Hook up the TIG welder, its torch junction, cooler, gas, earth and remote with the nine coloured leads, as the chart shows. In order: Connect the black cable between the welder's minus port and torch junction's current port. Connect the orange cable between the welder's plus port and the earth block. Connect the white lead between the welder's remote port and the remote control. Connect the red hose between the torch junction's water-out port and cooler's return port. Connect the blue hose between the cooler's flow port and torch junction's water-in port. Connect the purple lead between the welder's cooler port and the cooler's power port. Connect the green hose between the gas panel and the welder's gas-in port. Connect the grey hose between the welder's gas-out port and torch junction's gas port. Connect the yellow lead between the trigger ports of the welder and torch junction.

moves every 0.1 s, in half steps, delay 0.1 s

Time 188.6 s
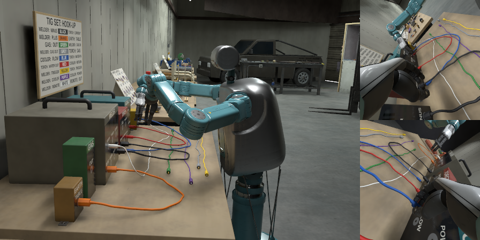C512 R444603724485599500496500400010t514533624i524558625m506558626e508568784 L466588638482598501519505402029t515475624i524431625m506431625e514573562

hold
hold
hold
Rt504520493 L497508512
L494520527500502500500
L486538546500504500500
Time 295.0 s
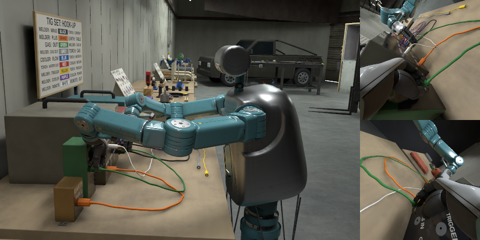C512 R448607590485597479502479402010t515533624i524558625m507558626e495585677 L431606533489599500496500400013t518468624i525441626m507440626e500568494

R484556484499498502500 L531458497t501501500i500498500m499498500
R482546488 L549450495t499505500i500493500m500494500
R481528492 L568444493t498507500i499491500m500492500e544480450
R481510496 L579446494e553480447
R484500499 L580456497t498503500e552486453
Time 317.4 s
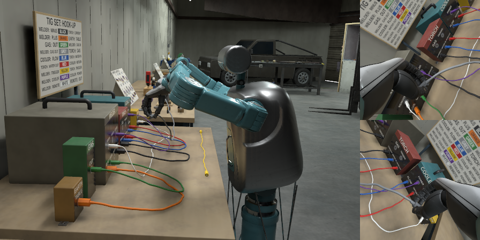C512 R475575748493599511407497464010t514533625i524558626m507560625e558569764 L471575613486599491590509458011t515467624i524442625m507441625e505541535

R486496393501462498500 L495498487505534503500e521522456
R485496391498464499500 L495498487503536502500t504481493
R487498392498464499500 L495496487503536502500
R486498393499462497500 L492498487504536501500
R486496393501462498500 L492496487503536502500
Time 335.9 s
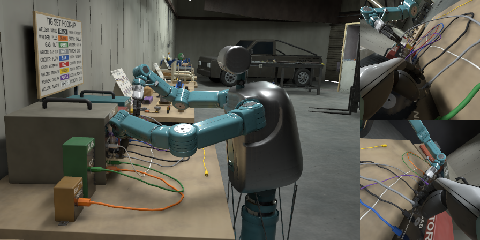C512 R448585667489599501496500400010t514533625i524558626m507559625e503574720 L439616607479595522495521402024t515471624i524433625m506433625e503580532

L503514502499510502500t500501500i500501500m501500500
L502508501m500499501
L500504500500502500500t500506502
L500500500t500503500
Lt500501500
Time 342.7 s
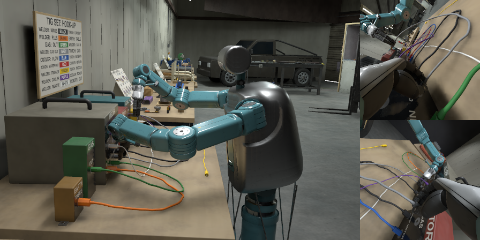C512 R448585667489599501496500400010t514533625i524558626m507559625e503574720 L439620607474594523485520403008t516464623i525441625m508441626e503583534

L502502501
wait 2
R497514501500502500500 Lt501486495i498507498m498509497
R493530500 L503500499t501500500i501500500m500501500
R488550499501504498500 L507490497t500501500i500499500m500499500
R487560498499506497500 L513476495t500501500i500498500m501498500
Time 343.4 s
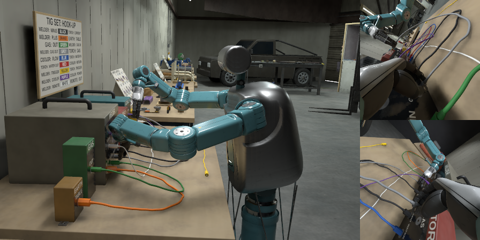C512 R448588667489599501495500400010t514533625i524558626m507559625e504576720 L439620607474594523486520403010t516466624i525441625m507440626e503583533

R484558499498506499500 L526458491t500501499i500497499m500498499
R483546500500506500500 L540446488t500502500i500497500m500497500
R481528499 L558442486t500508500i500492500m500492499e526468452
R484512499 L570442487t500507501i499493501m499493500
R484502499 L574454490
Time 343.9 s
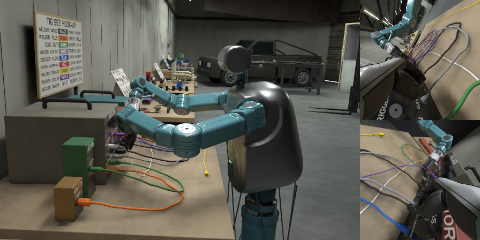C512 R443601667490600501491501400010t514533625i524558626m507559625e504582719 L448609605474594523486520403019t516470624i525436625m508435626e507578525

R487500501 L568466493m499499500
R492500502 L549478495t500501500
L531488497
L516494499
hold
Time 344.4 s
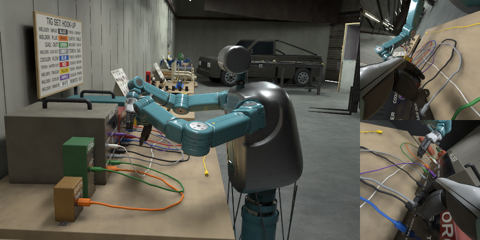C512 R441602667490599501491501400010t514533625i524558626m507559625e503581717 L463600603474594523486520403028t516475624i524431626m507431626e514574516

hold
hold
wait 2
R498500499
hold
hold
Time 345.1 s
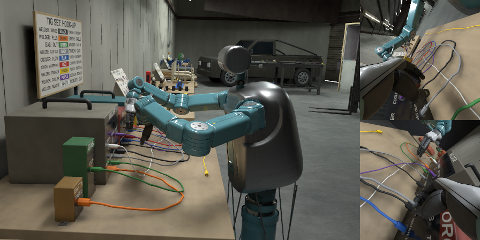C512 R441602667490599502491501400010t515533625i524558626m507559625e503581717 L463600603474594523486520403029t516475624i524431626m507431626e515574516

hold
Rt504525491i498486495m498489495
Rt504527490i497486494m498488494
R494500501
R491500503m499489495
R488500504
R486500503 L497502501
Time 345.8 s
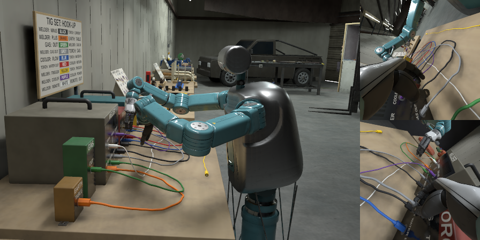C512 R440602667490600501491501400010t515534625i524558626m505559625e503580716 L463600603474594523486520403029t516475624i524431626m507431626e515574516

R486502503
R486502503
R485502504
R482502505t502526490i497484494
R481502506
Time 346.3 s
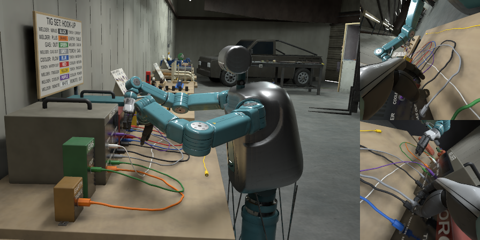C512 R438602667491600501491500400010t517534625i524559626m505559625e502579714 L463600603474594523486520403029t516475624i524431626m507431626e514574516

R482502505t499525490
R486502503
Rt497526490
R489502502
hold
R489502502
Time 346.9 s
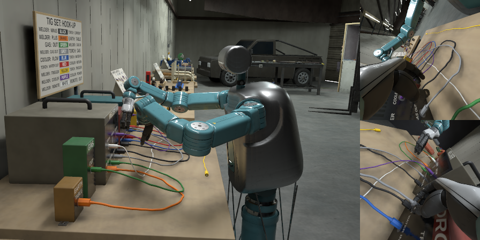C512 R436601667491600502491501400010t518534625i525558626m505559625e501577713 L463600603474594523486520403029t516475624i524431626m507431626e514574516

hold
Rt496526490i497485494
R492502502
R497502501
R503502499t495526489
R504502498
R504500498 L500500500
R506500499
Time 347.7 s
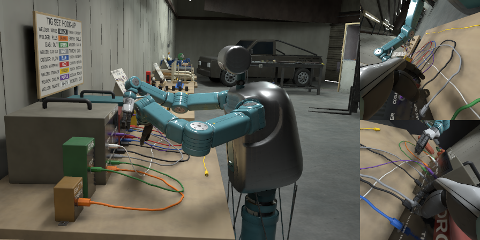C512 R437601667490599502491501400010t516533625i525558626m505559625e502579714 L463600603474594523486520403029t516475624i524431626m507431626e514574516

hold
R504500498
hold
hold
Rt499514496i498493498m501494498 L502498501498494499500i500501500m500501500
R504498498t501500500i500500501m500499500 L502496501499486497500
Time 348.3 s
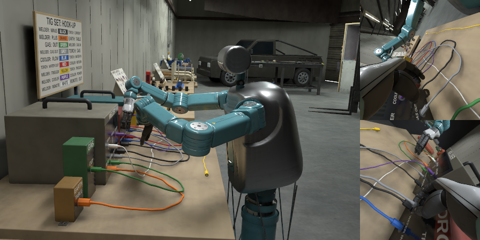C512 R437601667490599502490501400010t514533625i525557626m505559625e502579714 L463600603474594523486520403029t516475624i524431626m507431626e514574516

R509486497t500499500i500501500m500501500 L503494502501476496500
R518470498t500499500i500502500m499502500 L504492501501470496500
R536450500t500499499i500502499m500503499 L504490501500464493500
R553442500t501496500i500507500m500506500 L505490503500462493500e507476493
R573440499t501493499i500510499m501509500 L504490505500462493500
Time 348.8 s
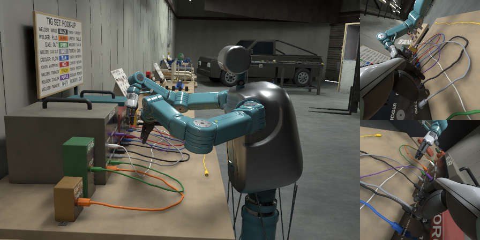C512 R443594667489599502491501400015t514530625i525560626m505562625e503578717 L464598603474595516513520403028t516475624i524432626m507432626e516571514

R587444501498502499500i499508500m501506501 L505488503500462493500
R585458524499508497500t500497500m501503500e531502560 L505490503500460493500
R571472551499518497500t500499500m501500500 L504490505500460493500
R549488580498528499500 L504490505500460493500
R528498597498534499500 L503488502500462493500
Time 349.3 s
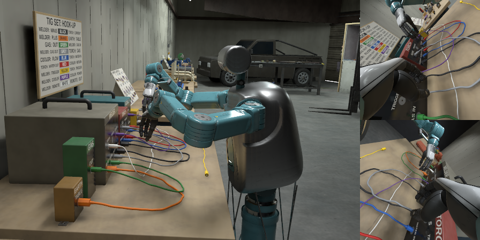C512 R463582674489599502481500402029t515524624i524569626m506569625e510578731 L465596604476597507547518414028t516475624i524432626m507432626e516567514

R516504608499536497500 L503490502501462491500
R512504610499538497500 L502490504500460493500
R512506610498538499500 L504490505500460493500
R510506609498538499500 L505490503500462493500e479478527
R510506609498538499500 L503490502500462493500e479476527
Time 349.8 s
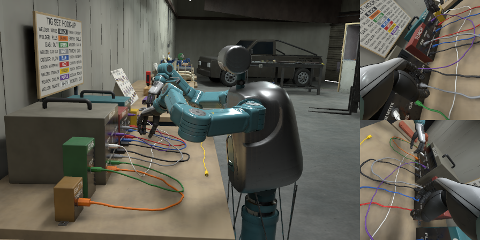C512 R467583702491600504449499414029t515525624i524569626m506569625e527579749 L466593604482598500576514436028t516475624i524432626m507432626e512564518

R510504609500538500500 L503490502500462493500
R512504610500538500500 L505490503500462493500
R512504610500538500500 L502490504500460493500
R512506610500538500500 L502490504498460492500
R512506610500538500500 L503490502498462492500
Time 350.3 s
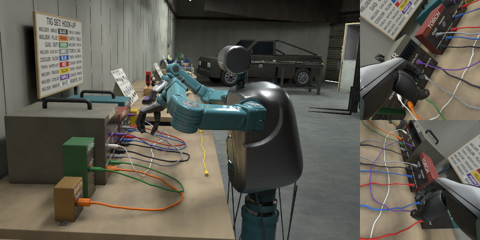C512 R470585732493600506423498437029t515525624i524569626m506569625e546577760 L467591605490599495594508467028t516475624i524432626m507432626e506558526

R510506609498538499500e558474518 L503490502500466493500
R510504609498538499500e549470514 L502492501499468494500
R510504609500538500500 L502494501499476494500
R512506610500538500500 L502498501499486497500
R512504610500538500500 L500498500500494500500
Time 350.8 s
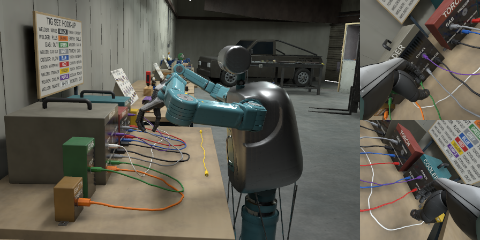C512 R473586761496600506406498467029t515525624i524569626m506569625e559570764 L468588605497600493600502494028t516475624i524432626m507432626e501554535

R511504607500538500500 L500500500500498500500
R510506599500536500500
R508504588501532498500
R506502565503524499500
R503502541502514501500
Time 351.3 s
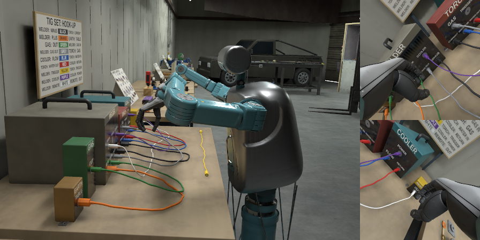C512 R476587787498600506400498499029t515525624i524569626m506569625e562569764 L468588605498600493600502496028t516475624i524432626m507432626e501554535

R502502518
R499500504500502500500
hold
hold
hold
B497501500
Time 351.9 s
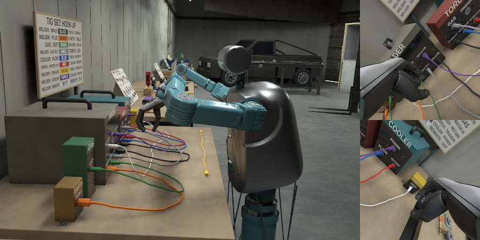C512 R476587791498600506400498503029t515525624i524569626m506569625e561569764 L468588605498600493600502496028t516475624i524432626m507432626e501554535

B488503500
L503498499 B476505500
B464508501
B454510501
B447512500
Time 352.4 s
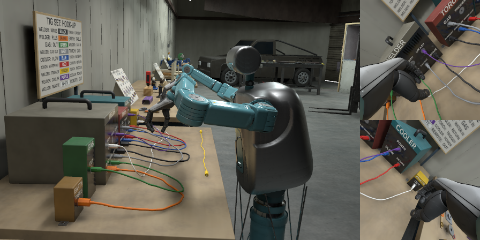C512 R488587787498600506400498503029t515525624i524569626m506569625e570569762 L481588602498600493600502496028t516475624i524432626m507432626e511554533

B442513500
B440513501
B442513501
B446512500
B452510500
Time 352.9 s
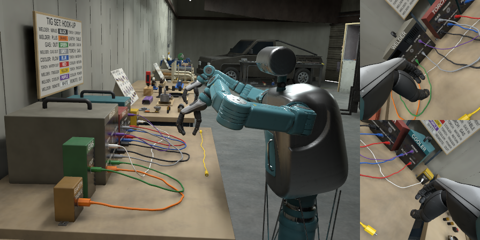C512 R520587779498600506400498503029t515525624i524569626m506569625e602569753 L513588593497600493600502496028t516475624i524432626m507432626e543554524

B461508500
B472506500
B485504500
hold
hold
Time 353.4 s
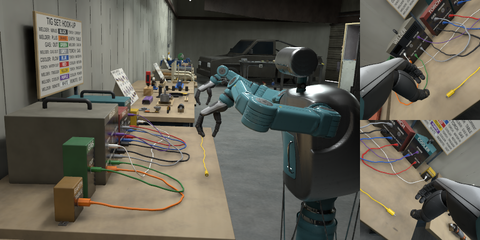C512 R537587774498600506400498503029t515525624i524569626m506569625e621569748 L530588589497600493600502496028t516475624i524432626m507432626e562554519

hold
hold
hold
hold
R498518499t500501500i500499500m500499500 L500516500
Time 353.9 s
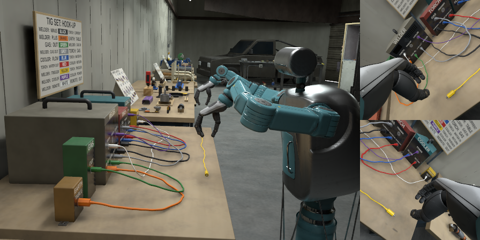C512 R536587775498600506400498503029t515525624i524569626m506569625e620569748 L529588589498600493600502496028t516475624i524432626m507432626e561554519

R498536499 L503536499
R497562501 L501562498
R494582501 L501580498500498500500
R493590500 L503586499
R496586499 L503580499500498500500e499538497
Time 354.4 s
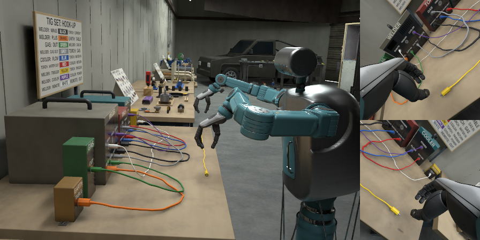C512 R535602775499600506400498503027t515525624i524568626m506568625e625568749 L529602589498600493600502497028t516475624i524432626m507432626e561561518

R497564501 L503562499
R497540501 L501540498
R498520499 L500518500
L500506500
hold
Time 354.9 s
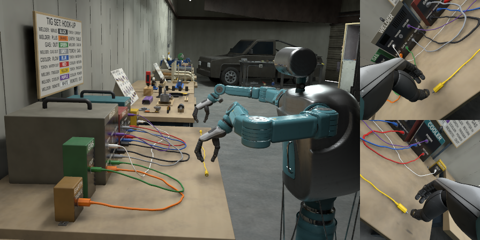C512 R534614774498600506400498503027t515525624i524568626m506568625e627568749 L530614589498600493600502497028t516475624i524432626m507432626e561568518

hold
hold
R499510494 L501510506
R501524488 L501524513
R501540481 L501540520
R499550477 L500550524
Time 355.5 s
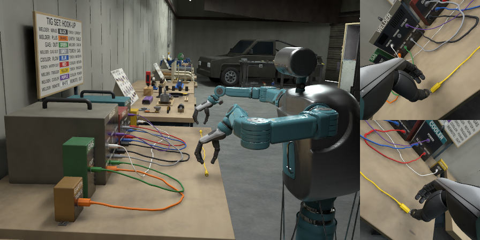C512 R534618773498600506400498503027t515525624i524568626m506568625e627568749 L530618590498600492600502497028t516475624i524432626m507432626e561569519

R500550483 L500550517
R500542490 L500542510
R501532496 L501530503e499510504
R500522500 L502522501
R500512500 L500512500
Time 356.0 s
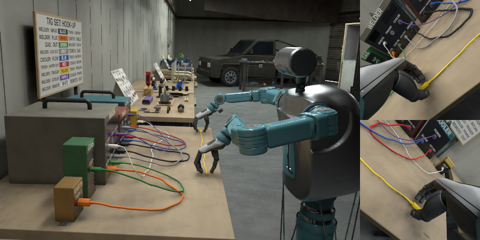C512 R534629769498600506400498503027t515525624i524568626m506568625e627569749 L530629594498600492600502497028t516475624i524432626m507432626e559576523

L500506500
hold
Lt499499501
hold
Lt499499500
hold
R499502502t501500500
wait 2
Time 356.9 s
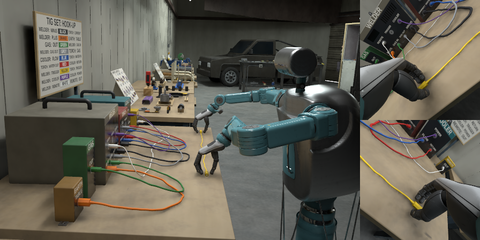C512 R534630770498600506400498503027t515525624i524568626m506568625e627570749 L530629594498600493600502497027t515474625i524432626m507432626e559576523

hold
Rt500504500i500494500m500495500 Lt500495500i500506500m500506500
hold
Rt500505500i500494500m500495500 Lt500494500i500507500m500506500
Rt500504500i500494500m500495500 Lt500495500i500507500m500506500
Rt500504500i500494500m500495500 Lt500494500i500507500m500506500
Rt500504500i500493500m500495500 Lt500494500i499507500m500506500
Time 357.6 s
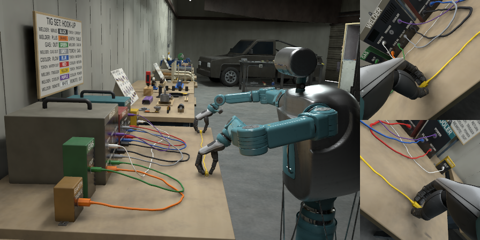C512 R534630770498600506400498503016t516530624i524561626m506562626e627570749 L530629594498600493600502497014t515469625i524440626m507440626e559576523

Rt499504500i500493499m500495500 Lt500496499i499504499m500502499
Rt500501500i500497499m500499500 Lt501488496i498506497m499505497
Rt501509498i499495498m500497498 Lt502481493i498509496m499508495
Rt502516495i498492497m500494496 Lt502479492i498510496m499509495
Rt502521492i497490496m499491495 Lt502479492i498511496m499510496
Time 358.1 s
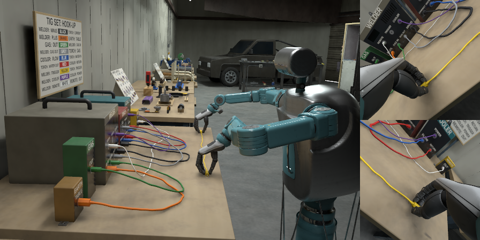C512 R534629770498600506400498503010t515532625i525557626m506558626e627570749 L530629594498600493600502497009t515467625i524443626m506443625e559576523

hold
R500494500t502520493i497488496m499490496 L499494502
R500482500 L501482503
R498460499 L499460504
R501440496 L501442506
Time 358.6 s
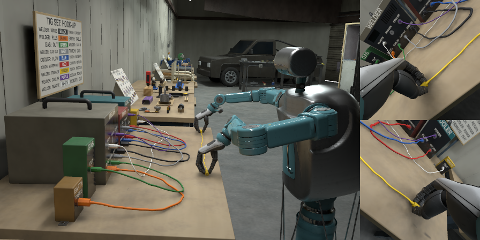C512 R534628769498600506400498503008t515533624i524556626m506557625e627569749 L530628594498600493600502497008t515466624i524443626m506443626e559575523

R500422493 L500424507
R501412491 L502410508e494448508
R501404491 L500404510e495442511
R501402491 L500402510e497442515
R501402491 L499402509e500440514
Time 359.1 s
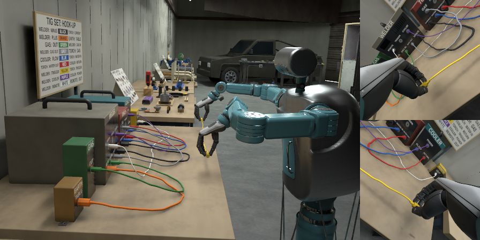C512 R534608768498600506400498503008t515533624i524556626m506557625e629565749 L530607596498600493600502497008t515466624i524443626m506443626e558564525

R501402491 L499402509e505426513
R503408492 L500408510e508428513
R503420492 L502418508e514428512
R500438493 L501436506e513444509
R501456496 L499456504e510462507
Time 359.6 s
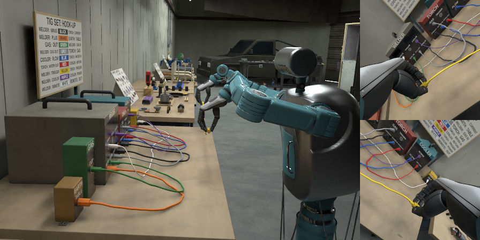C512 R535583765498600506400498503008t515533624i524556626m506557625e620570748 L530583598498600492600502497008t515466624i524443626m506443626e560546528

R499476497 L501476503
hold
R500498500
hold
hold
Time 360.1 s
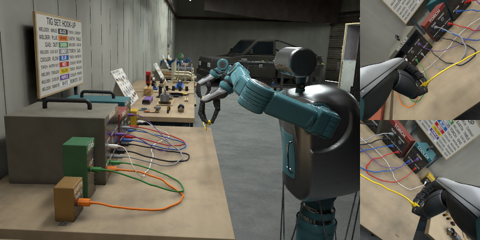C512 R535576765498600506400498503008t515533624i524556626m506557625e615570747 L530576599498600493600502497008t515466624i524443626m506443626e561541529

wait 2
B503499500
B512497500
B523494500
B535491500
B544488499
